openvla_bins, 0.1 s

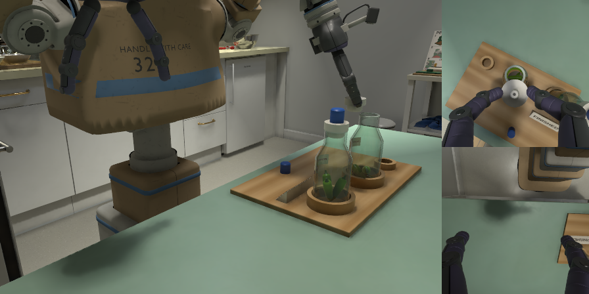R -135 -96 492, 2 95 31, 69 -24 69, 126, tips 0 -74 146, 0 74 147. L 250 -93 677, 43 89 18, -23 30 -93, 30, tips 0 23 145, 0 -24 146. Base. Camera 302, -2 -95 -31

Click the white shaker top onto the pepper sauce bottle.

128 128 128 128 128 128 255 128 128 128 128 128 128 128 128 128 128 128 128 32 128 128 128 128 128 128 128 128 128
